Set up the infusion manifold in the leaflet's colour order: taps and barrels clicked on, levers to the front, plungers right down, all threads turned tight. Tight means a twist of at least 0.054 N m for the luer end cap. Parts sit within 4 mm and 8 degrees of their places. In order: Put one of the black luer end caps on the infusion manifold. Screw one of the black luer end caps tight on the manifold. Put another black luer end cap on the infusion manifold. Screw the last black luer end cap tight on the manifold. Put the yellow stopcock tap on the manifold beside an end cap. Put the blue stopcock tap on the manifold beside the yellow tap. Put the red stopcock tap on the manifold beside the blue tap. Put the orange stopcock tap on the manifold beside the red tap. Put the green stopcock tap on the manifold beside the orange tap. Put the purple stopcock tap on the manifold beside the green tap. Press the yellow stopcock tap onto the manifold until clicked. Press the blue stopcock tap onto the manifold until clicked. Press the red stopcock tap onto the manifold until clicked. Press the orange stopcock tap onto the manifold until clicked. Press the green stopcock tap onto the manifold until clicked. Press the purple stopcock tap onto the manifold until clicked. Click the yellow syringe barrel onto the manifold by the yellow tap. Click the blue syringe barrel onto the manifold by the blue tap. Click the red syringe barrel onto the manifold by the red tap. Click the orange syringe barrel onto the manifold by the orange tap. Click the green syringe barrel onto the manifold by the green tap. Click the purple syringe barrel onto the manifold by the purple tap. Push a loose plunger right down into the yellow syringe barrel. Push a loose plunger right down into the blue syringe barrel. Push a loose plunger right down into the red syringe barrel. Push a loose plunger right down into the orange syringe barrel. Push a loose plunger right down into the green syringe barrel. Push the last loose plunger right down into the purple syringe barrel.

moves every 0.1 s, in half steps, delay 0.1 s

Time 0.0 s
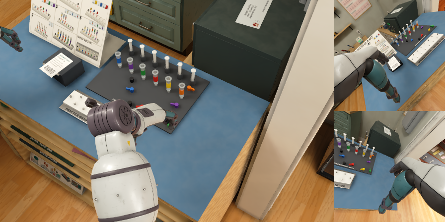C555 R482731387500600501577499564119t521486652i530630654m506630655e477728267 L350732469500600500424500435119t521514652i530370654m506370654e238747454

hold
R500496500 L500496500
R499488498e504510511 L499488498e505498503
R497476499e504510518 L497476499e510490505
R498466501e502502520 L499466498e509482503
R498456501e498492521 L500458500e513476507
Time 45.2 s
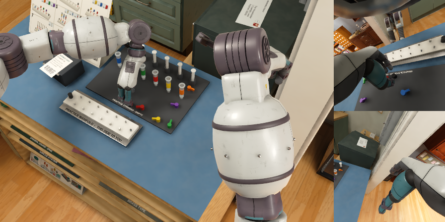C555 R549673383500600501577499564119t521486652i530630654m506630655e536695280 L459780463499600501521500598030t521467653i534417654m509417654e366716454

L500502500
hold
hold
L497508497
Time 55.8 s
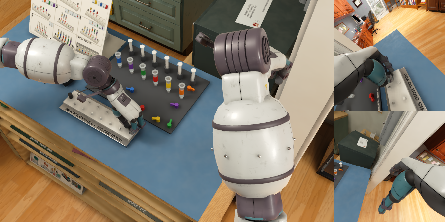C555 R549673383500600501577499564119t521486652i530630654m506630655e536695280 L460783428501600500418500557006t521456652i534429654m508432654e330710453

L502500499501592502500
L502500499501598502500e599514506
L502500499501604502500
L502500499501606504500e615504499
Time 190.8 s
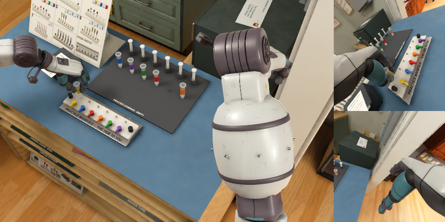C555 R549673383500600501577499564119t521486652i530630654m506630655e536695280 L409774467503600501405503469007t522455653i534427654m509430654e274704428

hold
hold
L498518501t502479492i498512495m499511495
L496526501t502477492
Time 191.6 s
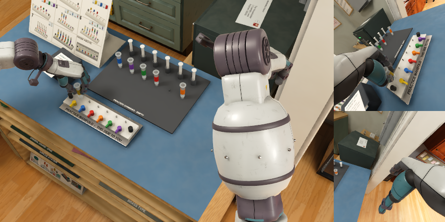C555 R549673382500600501577499564119t521486652i530630654m506630655e536695280 L409777467503600502405504469006t522455653i534428653m509431653e275704428

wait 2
L498516501t502477492i497510497
L498508501t502478492m499509496
L500500500
L500494500t502480493i498510497m499509496
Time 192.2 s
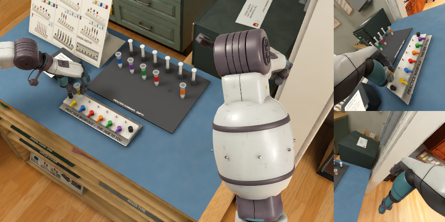C555 R549673383500600501577499564119t521486652i530630654m506630655e536695280 L409777467503600501405503469006t522455653i534427654m509431653e275704428

L500494500
L500494500
hold
Lt502481493
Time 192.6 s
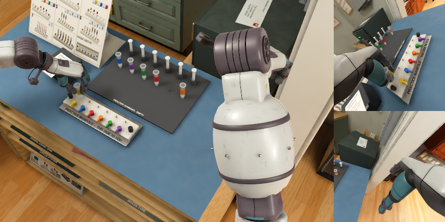C555 R549673383500600501577499564119t521486652i530630654m506630655e536695280 L409776467502600501405503469006t522455653i534426654m509431654e275704428

hold
L502498499
L501500497
L501502497t501490497i499505498m500504498
Lt500499500i500499500m500500501
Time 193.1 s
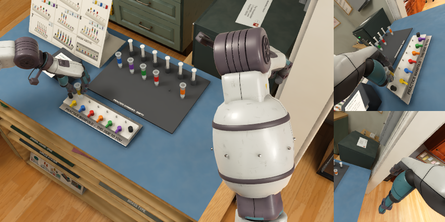C555 R549673383500600501577499564119t521486652i530630654m506630655e536694280 L409776467503600501405503469006t522455653i534427654m509431654e275704428

Lt500501500m500499500
Li500499500m500499500
Lt500500499i500499500m500499499
Lt500500499i500499500m500499500
Lt500504500i500495500m500494500
Lt500510500i500490500m500487500
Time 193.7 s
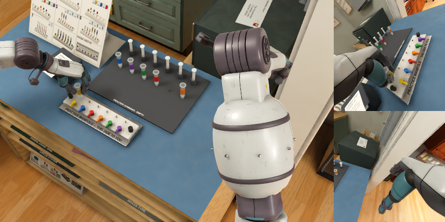C555 R549673383500600501577499564119t521486652i530630654m506630655e536695280 L409777467502600501405503469011t522458652i534424654m509429654e275704428

Lt500511500m500484500
Lt500507500i500495500m500491500
Li500500501m500498501
hold
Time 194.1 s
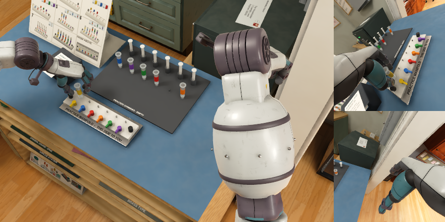C555 R549673383500600501577499564119t521486652i530630654m506630655e536695280 L409777466502600501405502469033t521468653i534415655m509415654e275704428

Li500501500
hold
L500494500
L500484500
L500466500
L500446500
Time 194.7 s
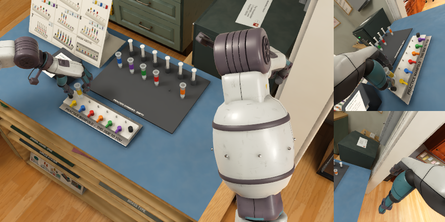C555 R549673383500600501577499564119t521486652i530630654m506630655e536695280 L409775467502600501405502469032t521468653i534416655m509416655e275704428

L506434506t500501501i500499500m500499500
L514436519
L529448539
L547462563
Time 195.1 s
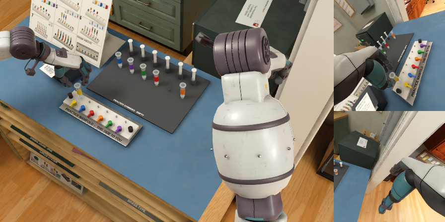C555 R549673383500600501577499564119t521486652i530630654m506630655e536695280 L410763468503600501405503469033t521469653i534416655m509415655e275703429

L561476579499500503500
L565490586e580466554
L565500586e583464551
L565504586
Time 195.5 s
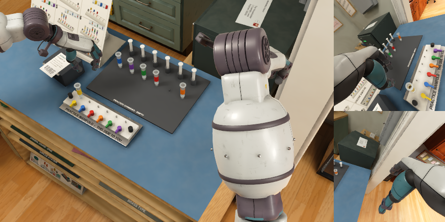C555 R549673383500600501577499564119t521486652i530630654m506630655e536694280 L421758482501600500405501470034t521469654i534415655m509415655e288698438

L563512585501500502500
L563516587
L560522582e586486533
L552530570e577488526
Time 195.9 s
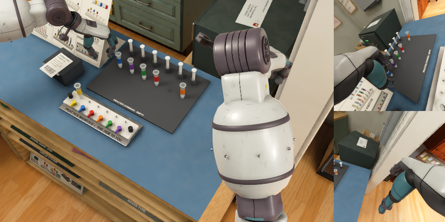C555 R549673383501600501577499564119t521486652i530630654m506630655e536694280 L434759500500600499405500470034t521469654i534415655m509415655e306693447

L537528551e559498519
L522526531
L507528515
L502516508
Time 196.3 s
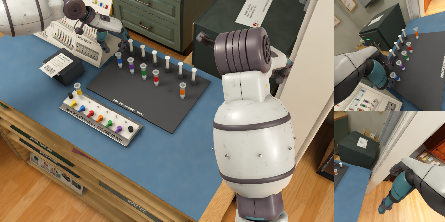C555 R549674383500600500577500564119t521486652i530630654m506630655e536695280 L442765511500600499405500470034t521469654i534415655m509415655e319692451

L501512502
L499512498
hold
hold
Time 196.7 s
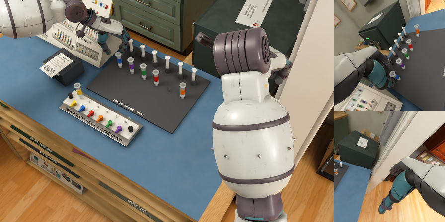C555 R549673383500600501577499564119t521486652i530630654m506630655e536695280 L442768512501600500405500470034t521469654i534415655m509415655e320693451

hold
hold
L502508499
L504518501
L508532499
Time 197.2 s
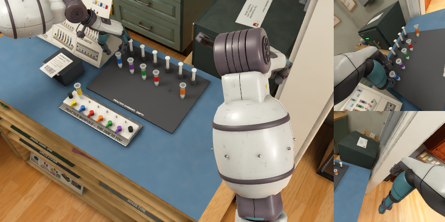C555 R549673383500600501577499564119t521486652i530630654m506630655e536695280 L442768511501600500405501470034t521469654i534415655m509415655e320694451

L508540499
L508542498501498502500
L504540499
L502532499500500500500e509502501
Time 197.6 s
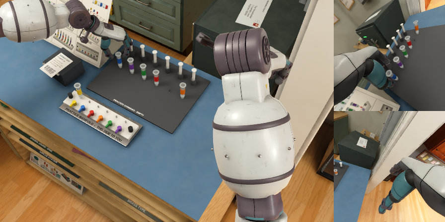C555 R549673383500600501577499564119t521486652i530630654m506630655e536695280 L444776511500600500405500469034t521469654i534415655m509415655e323696452

L500522500
L500510500
hold
hold
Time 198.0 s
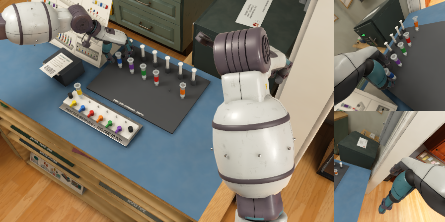C555 R549673383500600501577499564119t521486652i530630654m506630655e536694280 L444781511500600500405500469034t521469654i534415655m509415655e324696452

Lt500497500i500502500m500502500
L500500500t500493500i500505500m500505500
Lm500505500
Lt500494500i500505500m500505500
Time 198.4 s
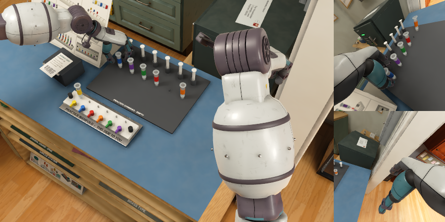C555 R549673383500600501577499564119t521486652i530630654m506630655e536694280 L444781511500600500405500469029t521467654i534417655m509417655e324696452

Lt500494500i500505500m500505500
Lt500495500i500505500m500505500
Lt500494500i500505500m500505500
Lt500494500i500505500m500505500
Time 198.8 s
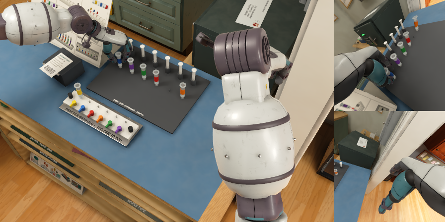C555 R549673383500600501577499564119t521486652i530630654m506630655e536694280 L444781511500600500405500469015t521459654i534424655m509423655e324696452

Lt500494500i500505500m500505500
Lt500497499i499501500m500501499
Lt501491497i499503499m500504498
Lt501484494i498506497m500507496
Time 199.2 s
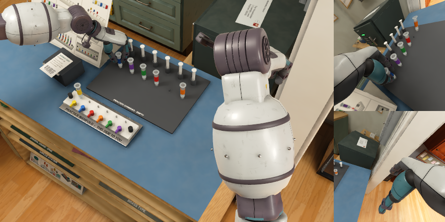C555 R549673383500600501577499564119t521486652i530630654m506630655e536694280 L444781511500600500405500469009t521457655i534427655m509427655e324696452

Lt502480493i498510497m500509496
Li498510496
Lm499510496
Li498511496
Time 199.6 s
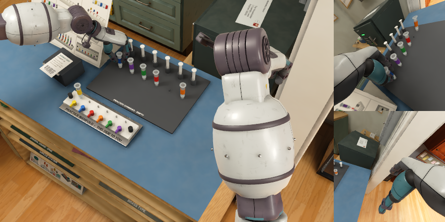C555 R549673383500600501577499564119t521486652i530630654m506630655e536695280 L444781511500600500405500469007t522454653i534427655m509427654e324696452

hold
hold
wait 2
L500498500
L500490500
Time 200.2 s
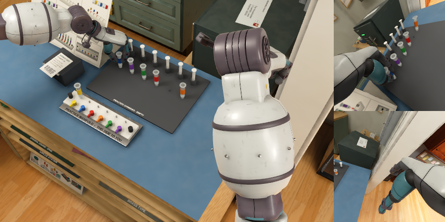C555 R549673383500600501577499564119t521486652i530630654m506630655e536694280 L444781511500600500405500469006t522454653i534427654m508428654e324696452

L500476500
L496458493
L490444480
L477440455
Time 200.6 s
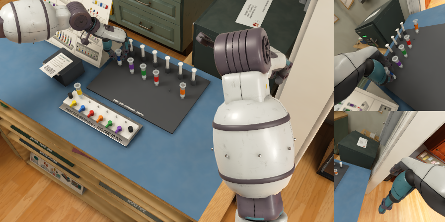C555 R549673383500600501577499564119t521486652i530630654m506630655e536694280 L444775510500600500405500469006t522454653i534427654m508428654e323695452

L466444433
L456456415e425492476
L452466408e419496471
L449478405
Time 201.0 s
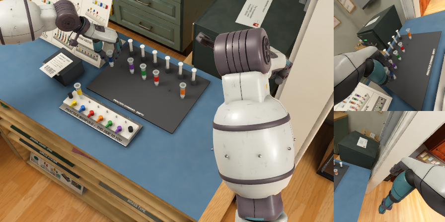C555 R549673383500600501577499564119t521486652i530630654m506630655e536695280 L437764497500600501405500469006t522454653i534427654m508428654e310693448

L448486403
L450492403
L450498403
L451504406
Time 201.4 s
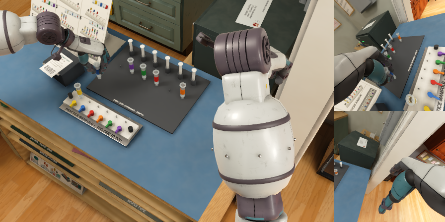C555 R549673383500600501577499564119t521486652i530630654m506630655e536695280 L427762477500600501405501469006t522454653i534427654m508428654e294696441

L456512415
L467522437
L479530460
L490536482
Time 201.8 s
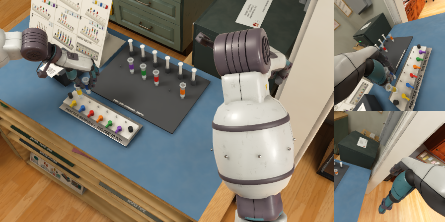C555 R549673383500600501577499564119t521486652i530630654m506630655e536695280 L419764462500600501405501469006t522454653i534427654m508428654e283701434

L498536494t500482494
L501528502
L500518500
L500510500
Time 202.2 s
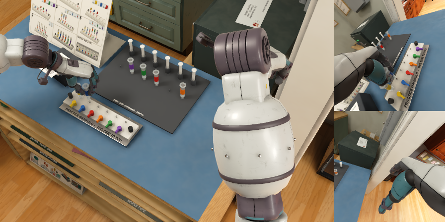C555 R549673383500600501577499564119t521486652i530630654m506630655e536695280 L418771461500600500405500469006t521454653i534428654m508428654e282702434

L500506500
hold
L500502500
hold
